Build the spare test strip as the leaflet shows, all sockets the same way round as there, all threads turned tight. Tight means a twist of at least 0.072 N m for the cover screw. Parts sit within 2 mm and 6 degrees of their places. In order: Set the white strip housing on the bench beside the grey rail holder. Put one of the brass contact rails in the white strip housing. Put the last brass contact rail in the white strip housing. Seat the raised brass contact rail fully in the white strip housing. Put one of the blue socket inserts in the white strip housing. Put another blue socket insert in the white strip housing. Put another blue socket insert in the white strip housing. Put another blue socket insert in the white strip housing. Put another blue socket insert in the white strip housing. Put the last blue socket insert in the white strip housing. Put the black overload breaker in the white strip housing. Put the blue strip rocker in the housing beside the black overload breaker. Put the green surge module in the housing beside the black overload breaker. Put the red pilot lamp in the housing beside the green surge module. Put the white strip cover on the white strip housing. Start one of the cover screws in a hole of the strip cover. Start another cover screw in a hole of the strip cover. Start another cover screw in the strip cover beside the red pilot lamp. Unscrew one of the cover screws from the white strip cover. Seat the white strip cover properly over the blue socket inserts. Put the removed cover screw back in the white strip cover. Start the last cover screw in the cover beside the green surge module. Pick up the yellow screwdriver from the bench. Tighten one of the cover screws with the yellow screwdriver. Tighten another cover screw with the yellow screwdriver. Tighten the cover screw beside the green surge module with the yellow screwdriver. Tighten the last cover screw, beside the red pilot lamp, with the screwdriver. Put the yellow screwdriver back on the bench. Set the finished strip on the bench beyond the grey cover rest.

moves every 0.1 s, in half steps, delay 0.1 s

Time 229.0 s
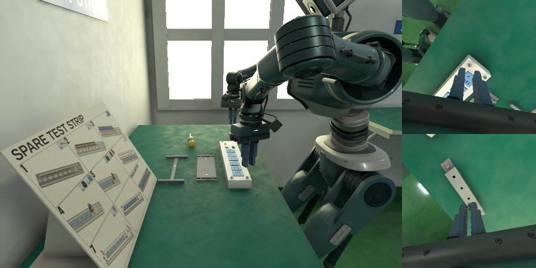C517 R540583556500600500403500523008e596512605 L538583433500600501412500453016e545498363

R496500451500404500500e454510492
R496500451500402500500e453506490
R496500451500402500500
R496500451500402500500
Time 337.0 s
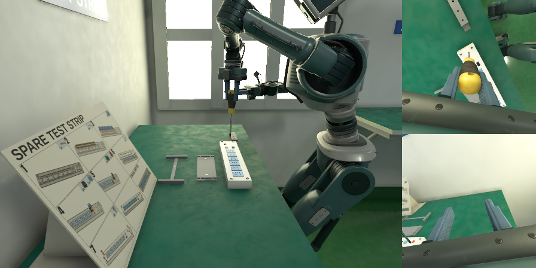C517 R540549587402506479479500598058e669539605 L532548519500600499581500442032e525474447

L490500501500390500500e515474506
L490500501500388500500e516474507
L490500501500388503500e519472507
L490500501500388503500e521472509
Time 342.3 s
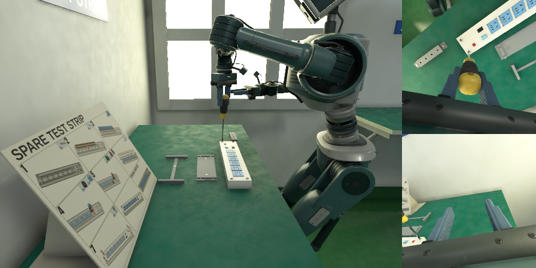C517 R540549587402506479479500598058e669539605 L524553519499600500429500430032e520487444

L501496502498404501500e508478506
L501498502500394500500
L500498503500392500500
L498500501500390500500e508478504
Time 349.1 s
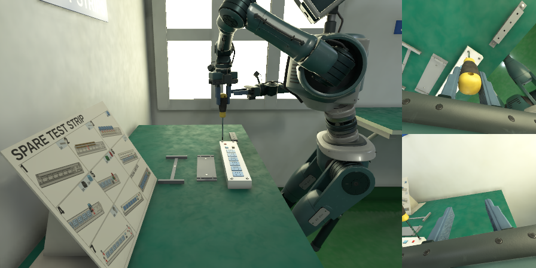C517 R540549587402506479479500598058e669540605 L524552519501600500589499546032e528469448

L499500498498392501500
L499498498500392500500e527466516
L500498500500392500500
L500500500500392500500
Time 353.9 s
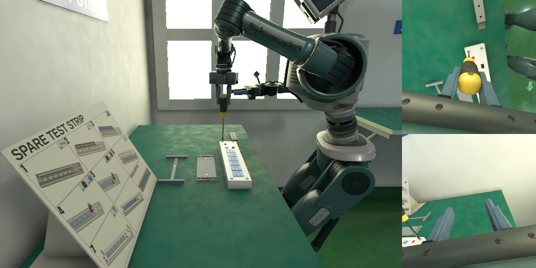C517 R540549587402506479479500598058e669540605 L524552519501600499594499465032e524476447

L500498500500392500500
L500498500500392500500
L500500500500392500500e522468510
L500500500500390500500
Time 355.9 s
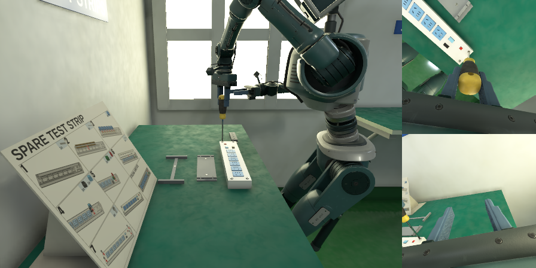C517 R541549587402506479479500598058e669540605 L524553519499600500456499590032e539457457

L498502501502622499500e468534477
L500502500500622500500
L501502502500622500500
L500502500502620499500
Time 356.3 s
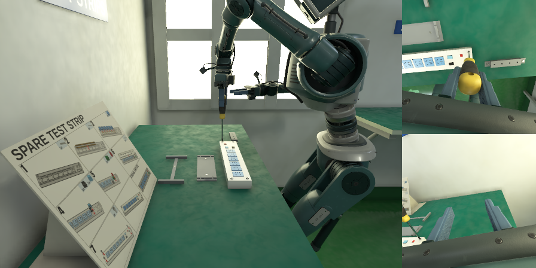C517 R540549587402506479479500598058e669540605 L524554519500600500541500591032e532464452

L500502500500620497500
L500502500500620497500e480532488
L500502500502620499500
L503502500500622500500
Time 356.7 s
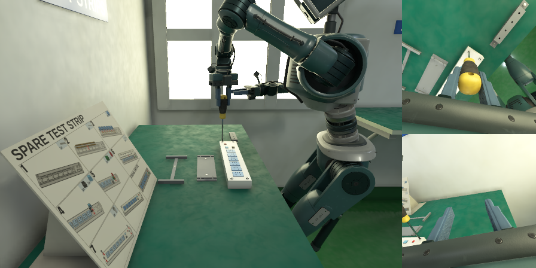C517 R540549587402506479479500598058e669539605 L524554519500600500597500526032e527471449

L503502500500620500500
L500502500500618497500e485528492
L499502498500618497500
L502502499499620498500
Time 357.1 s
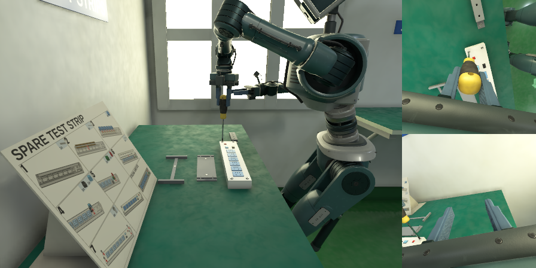C517 R540549587402506479479500598058e669539605 L524554519500600499581500441032e523478447

L502502499500618500500e490524495
L500502497499618498500
L500502497499620498500
L500502497499620498500e493518495
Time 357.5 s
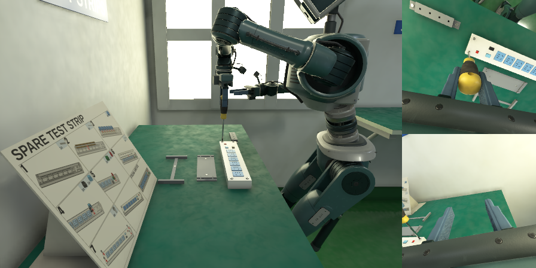C517 R541549587402506479479500598058e669540605 L524554519499600499505500400032e521483445

L500502497499618498500
L500502497499608498500
L499496498499550498500
L500490500499486498500
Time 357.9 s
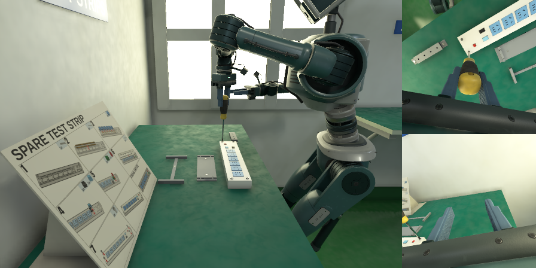C517 R540549587402506479479500598058e669539605 L524554519499600500428500431032e520487444

L503490500498434501500
L501494502498404501500e508474506
L501498502500392500500
L498498501500388500500
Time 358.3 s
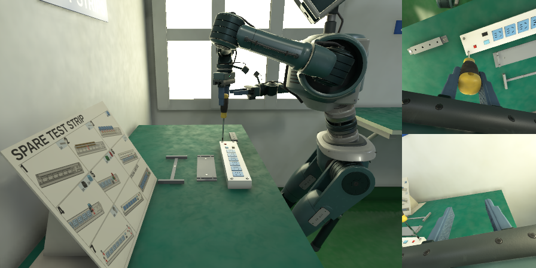C517 R540549587402506479479500598058e669539605 L525552519499600499459499409032e521485445

L500500500500388500500
L498500501501388502500e511476504
L500500503501390502500
L501498502500390500500
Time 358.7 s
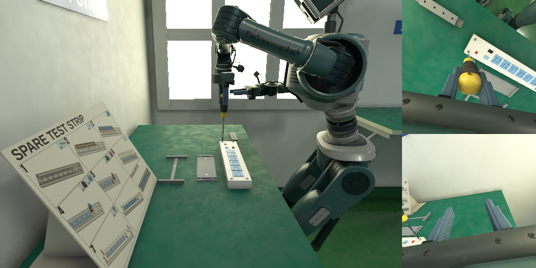C517 R540549587402506479479500598058e669540605 L524552519500600499540499408032e522480446

L500498500500390500500e512474505
L497500500500388500500
L497500500500388500500
L500500500500390500500
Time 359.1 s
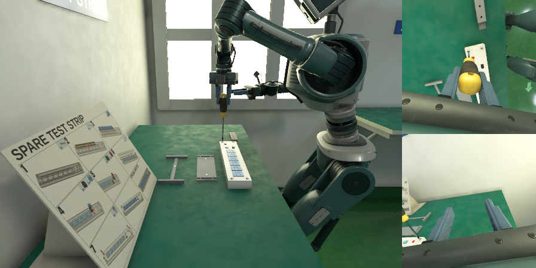C517 R540549587402506479479500598058e669539606 L524552519501600499595499467032e525475447

L500498500500390500500e519468510
L500500500500392500500
L500506500500412500500
L499512498500436500500
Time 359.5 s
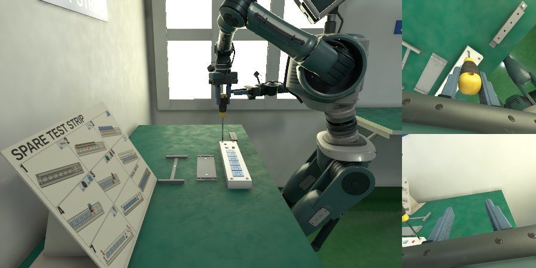C517 R540549587402506479479500598058e669539605 L524552519501600500588499547032e528469449

L499508498498466501500
hold
hold
L499508498500500500500
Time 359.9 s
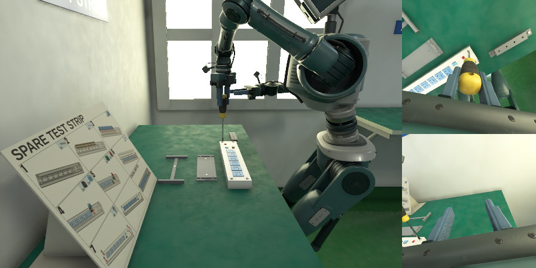C517 R541549587402506479479500598058e669539605 L524553519501600500571499571032e530467450

L499508498500508500500
L499508498500548500500
L500508500500588500500
L499508498500608500500e482526491
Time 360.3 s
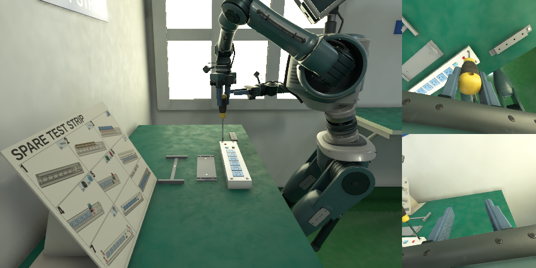C517 R541549587402506479479500598058e669540605 L524553519501600500580499561032e529469449

L500508497500612500500
L500508497500614500500
L500506497500614500500
L500504497499612498500e486526493
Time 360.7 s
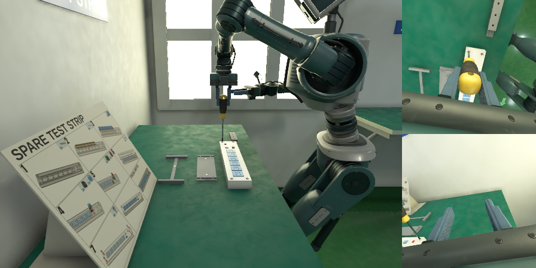C517 R540549587402506479479500598058e669540605 L524553519500600500599500484032e525474447

L500504497499612498500
L500504497499612498500
L500504497499612498500
L500502497499612498500e492520496
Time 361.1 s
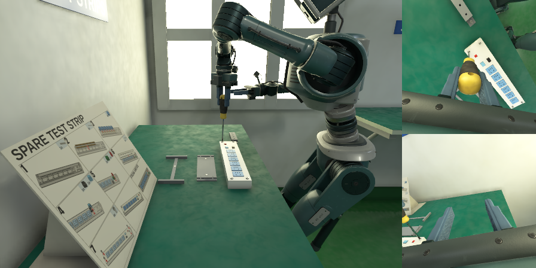C517 R541549587402506479479500598058e669539605 L524554519500600500555500417032e522480446

L500502497498612501500
L500500497498610501500
L497500497497610500500
L496500498497610500500e496514498
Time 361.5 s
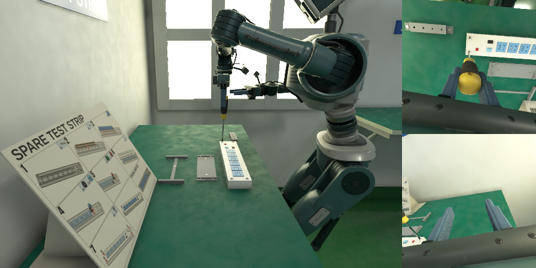C517 R541549587402506479479500598058e669539605 L525554519499600500476500403032e521484445

L497500497497600500500
L499494498498546501500
L500500500500492500500
hold
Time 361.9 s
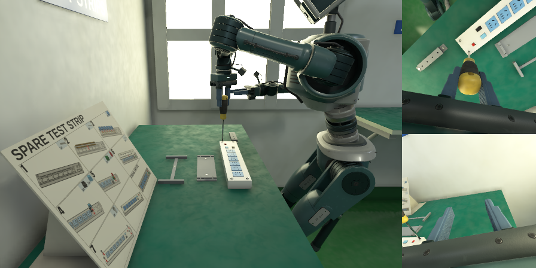C517 R540549587402506479479500598058e669539605 L524554518500600501424500435032e520487444

hold
hold
hold
L500496500
L500490500
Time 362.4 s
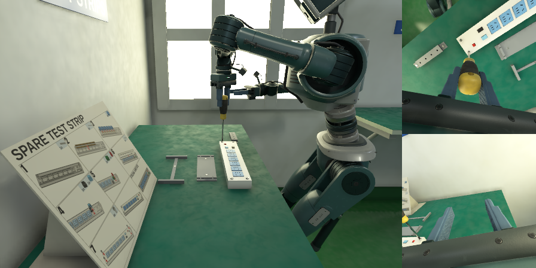C517 R540549587402506479479500598058e669539605 L524554518500600500429500430032e520487444

L500486500
L500488500
hold
hold
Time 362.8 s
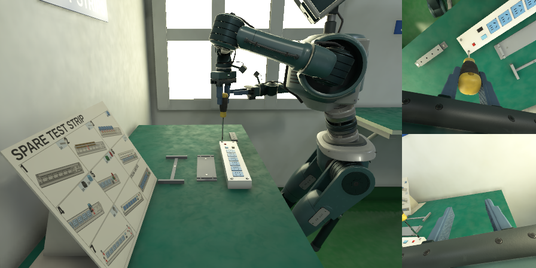C517 R540549587402506479479500598058e669539605 L524551518500600500429500430032e520486444

hold
L500486500
L500472500
L500466500500488500500
L502472499500474500500
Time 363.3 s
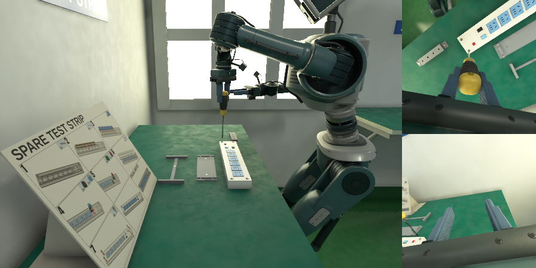C517 R540549587402506479479500598058e669539605 L524548518500600501429500430032e520485443

L500482500500460500500
R500500497 L500492500500448500500e507482499
R498500486500494500500 L500496500500438500500e508480501
R495500470500488500500 L499498498500430500500
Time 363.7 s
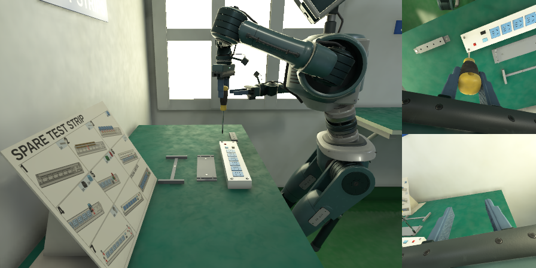C517 R540549587402506479479500598058e669539605 L524544518500600501451500413032e522481443

R491498442500478500500 L499498498500424497500
R487496417500468500500 L499500498500422497500
R485496395500458500500 L497500500500418500500e508480501
R485496379500452500500 L499500498500416500500
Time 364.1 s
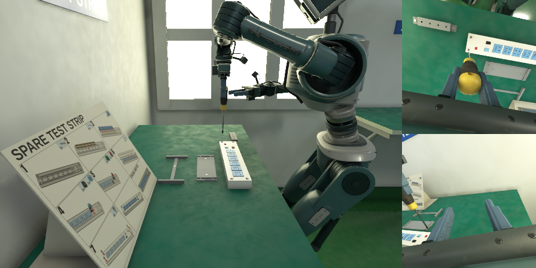C517 R539548575407506464464500593058e664540609 L524544518501600501504501400032e523479443

R486496384501452502500 L499498498499424498500
R488498395501456502500 L499498498499432498500
R490498401500460500500e416526516 L500500500500440500500
R487496401500464500500e413544500 L500500500500448500500
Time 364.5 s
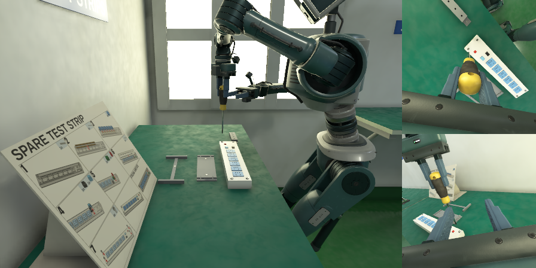C517 R536548551424506435435499576058e646542617 L523544518501600500558500419032e525475444

R480498402500468500500e409554488 L499500498499456498500
R471500410500476500500e406548482 L499500498499468498500
R466502419502486499500e408536481 L500500500500478500500
R463502432502494499500e418522483
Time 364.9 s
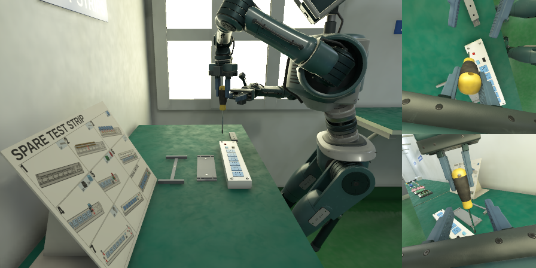C517 R532548531440506420420500560058e627552615 L523544518502600500582499442032e526473444

R464502442500498500500e428514483 L500498500500496500500
R471502456
R481500471500500500460 L500500500
R491500486500500500460
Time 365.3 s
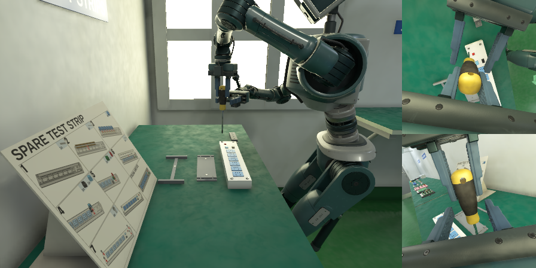C517 R524549519442506419419500558058e612556611 L523544518501600500585499447032e526472444

R497500497500500500460
R500502500500500500460
R500500500500500500460
hold
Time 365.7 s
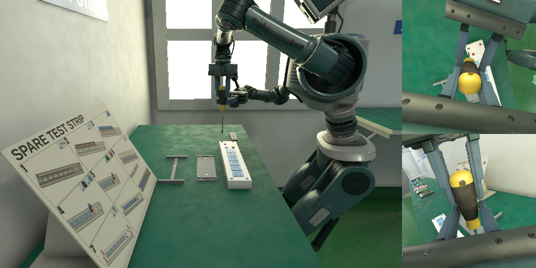C517 R523549517442506419419500558032e610557610 L523544518502600500585499447032e526472444

L500498500501500502524
hold
R500500500 L500500500
hold
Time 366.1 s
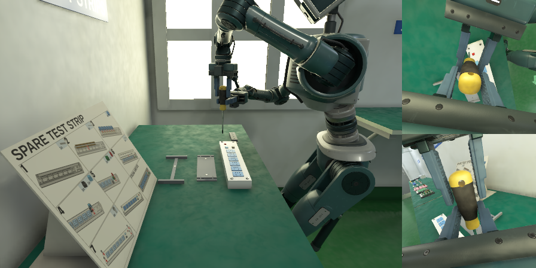C517 R523549517442506419419500558031e610557610 L523544518501600500585499447045e526472444

hold
hold
L500498500
L500486500
R501500502502500499500 L500470497
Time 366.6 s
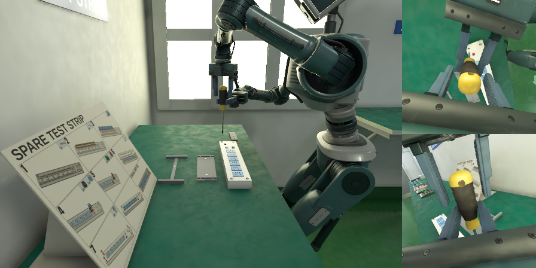C517 R523549517442506419419500558031e610557610 L523544518501600501585499447056e526472444

R504502505506500495500 L500450484e513476481
R506506508515500490500 L496442464e516472460
R510510512527498482500 L493466427e512486427
R515514521539500472500 L488496393e509504396
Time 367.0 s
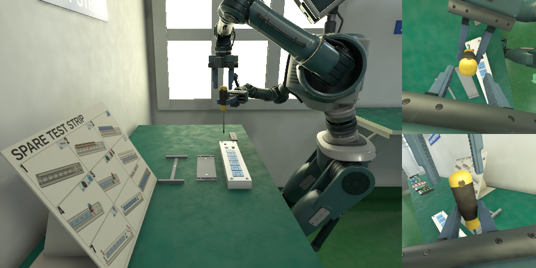C517 R524549518443513419418500558031e609555612 L523534514501600501585500447056e528468439

R520518530551500465500 L485514377e513516382
R524520537557500459500 L486518375e520524381
R526522541562500456500 L488518377e528530385
R528522542563498457500 L488518377e538536387
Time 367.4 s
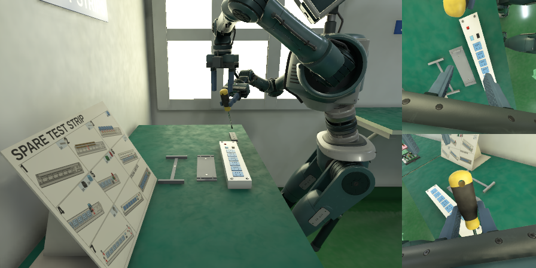C517 R528553524451553431418500558031e601545616 L520535489501600501585500447056e531471415

R523524543563496457500 L488518377e546542393
R521524543565494456500 L486518378499502498500e551550399
R512526542566490457500 L486514391e551550415
R495530538561484461500e411446450 L489512410e547544434
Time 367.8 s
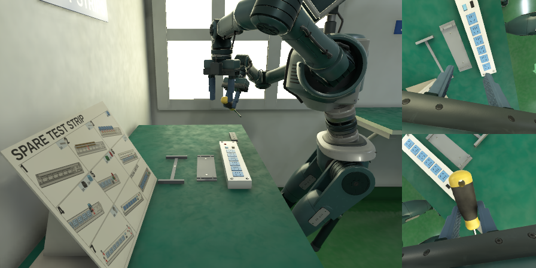C517 R533558534476590465417500556031e583535612 L518539462501600501584500446056e541480391

R459542526549472471500e422452448 L493510436e534532456
R422552513533462483500e435474442 L495506460
R399560499515456493500 L496504480
R392562489504454499500
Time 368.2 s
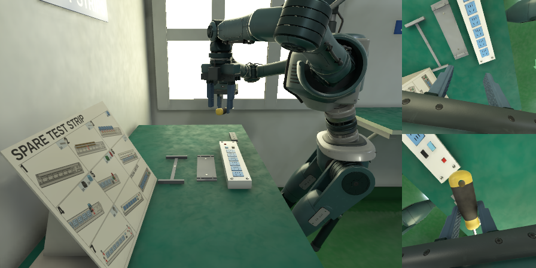C517 R525566540500600498408501539031e566526600 L516541447501600501584499446056e549488380

R389562486498454501500 L500500500
R391562485498454501500
R405566486498460501500
R424568488497468503500
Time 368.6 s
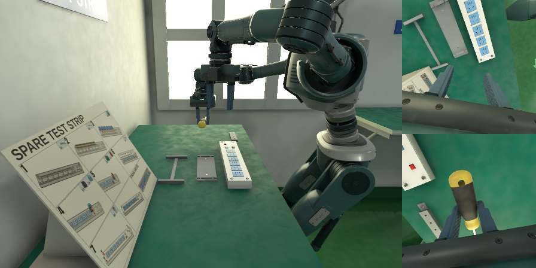C517 R501580538502600500400502507031e556527586 L516542447501600500584499446056e550488379

R454566492497480503500
R479560494
R493548495
R499534498
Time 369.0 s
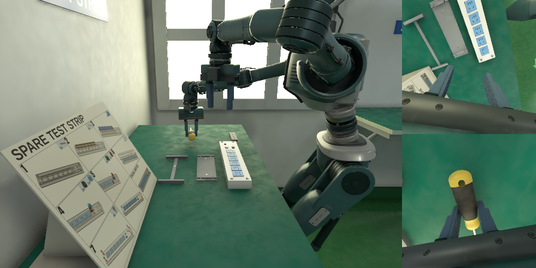C517 R491594536502600499400501492031e553531575 L516542447501600500584499446056e550488379

R500518500
hold
hold
hold
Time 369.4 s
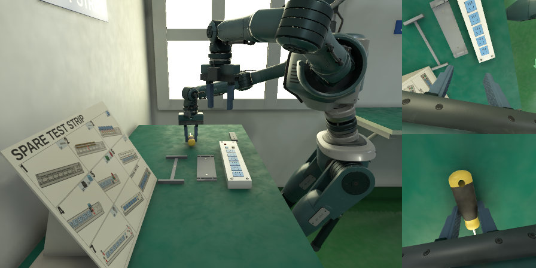C517 R490598536501600499400501492031e553533574 L516542447501600500584499446056e550488379

R500502500
R499506498
R500508497500498500500
R502506499500498500525
R500504500
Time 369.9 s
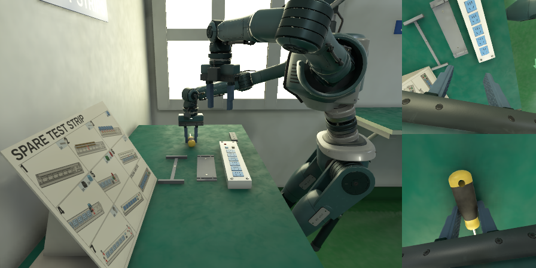C517 R490600536501600499400501491031e553534574 L516542447502600500584499446056e550488379

hold
hold
hold
hold
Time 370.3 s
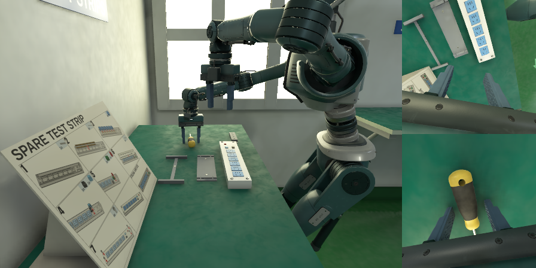C517 R490600536501600499400501491056e553534573 L516542447501600500584499446056e550488379

R500498500
R500488500
R500474500
R501452502
R506432500
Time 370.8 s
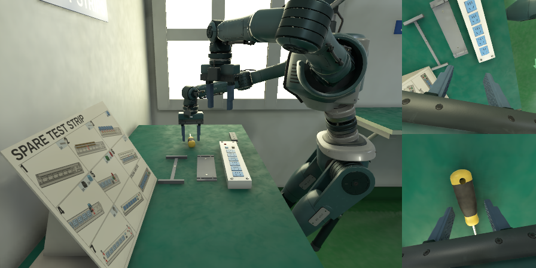C517 R490596536501600499400501491056e553533574 L516542447501600500584499446056e550488379

R518416500
R536410499
R547422503
R548442501
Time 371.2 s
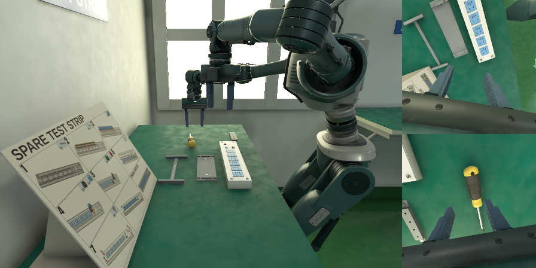C517 R496578536500600499400500491056e553525580 L516542447502600500584499446056e550488379

R540462501
R526476499
R511488501
hold
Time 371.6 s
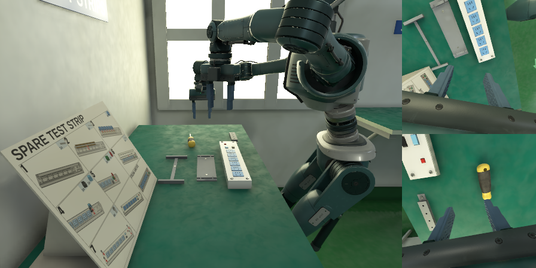C517 R503570536500600499400500491056e556522587 L516542447502600500584499446056e550488379

hold
hold
R509508492500502500462
R518516485
R533528474500504500500
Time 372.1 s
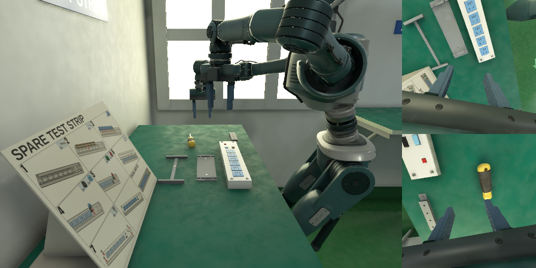C517 R504570535501600499400501491053e556522587 L516542447501600500584499446056e550488379

R548538464500506500500
R562552453500506500500
R568558448500506500500e508546491
R562552453500506500500
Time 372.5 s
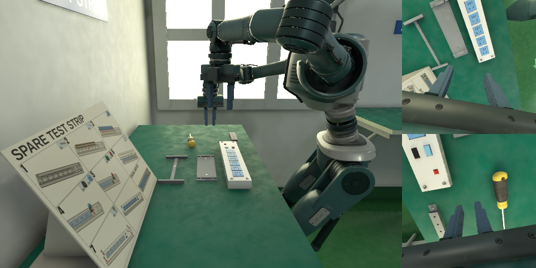C517 R513579528501600499400501495018e557528587 L516541447501600500584499446056e550488379

R550542463500506500500
R529532478
R514526491
R502516499
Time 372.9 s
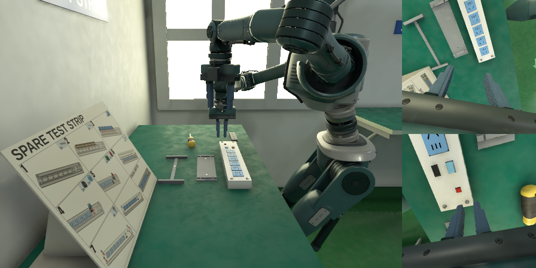C517 R524588520500600499400500499018e559535585 L516541447501600500584499446056e550488380

hold
R500500500
hold
R500500500
R500504500
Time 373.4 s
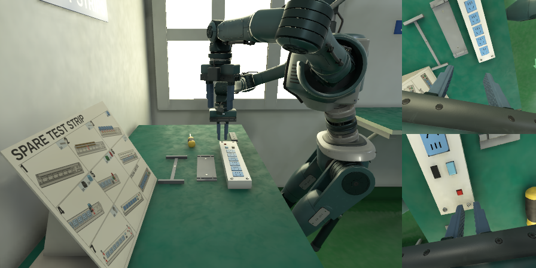C517 R525590520501600499400501499018e559536585 L516541447501600500584499446056e550488380

R500510500
R500514500
R500514500
hold
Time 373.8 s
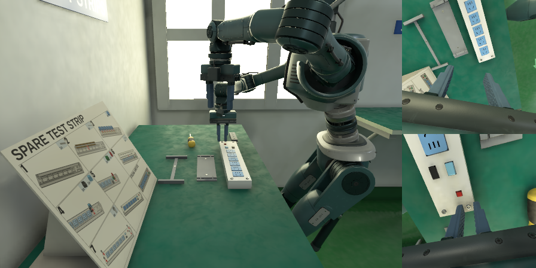C517 R525592520501600499400501499018e559537585 L516542447501600500584499446056e550488380

hold
R500500500500500500482
hold
hold
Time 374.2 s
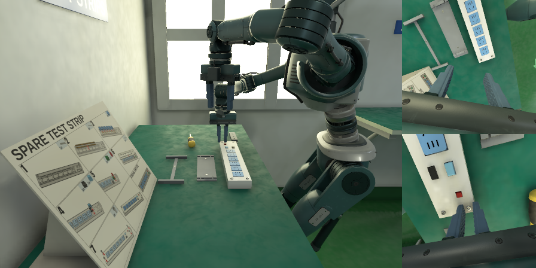C517 R525593520501600499400501499011e559537585 L516542447501600500584499446056e550488380

hold
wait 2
R500500500500504500500
R500500500500510500500
R500500500500512500500
